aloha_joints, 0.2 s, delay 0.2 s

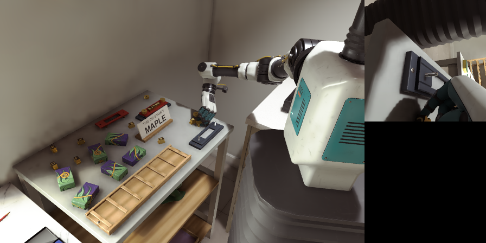R joints 2 58 59 105 -94 -161, 291 -525 874, 47 25 -85, -48 88 0, 7, tips 15 32 124, 15 62 125, 6 44 69, -10 41 61, -21 40 55. Torso joints 462. Base. Camera 288 584 1654, 6 -81 -58, -99 -11 4
[0.026, 1.021, 1.028, 1.830, -1.648, -2.802, 0.07, 0.015, 0.032, 0.124, 0.015, 0.062, 0.125, 0.006, 0.044, 0.069, -0.010, 0.041, 0.061, -0.021, 0.040, 0.055, 0.462, 0.000, 0.000, 0.000]

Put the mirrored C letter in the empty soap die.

[-0.179, 1.202, 1.265, 2.036, -1.452, -2.539, 0.00, 0.016, 0.047, 0.119, 0.017, 0.047, 0.120, 0.006, 0.044, 0.064, -0.010, 0.041, 0.057, -0.021, 0.041, 0.052, 0.462, 0.000, 0.000, 0.000]
